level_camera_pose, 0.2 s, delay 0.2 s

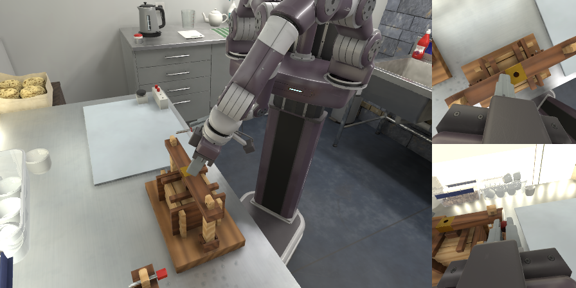R -49 469 741, -91 21 -35, -37 -5 93, 13. L -40 461 530, -41 91 8, 18 0 98, 0. Base. Camera 673, 2 58 81, 100 -4 0
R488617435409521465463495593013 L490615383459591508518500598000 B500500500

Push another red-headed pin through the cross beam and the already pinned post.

R493620430410518461460500592000
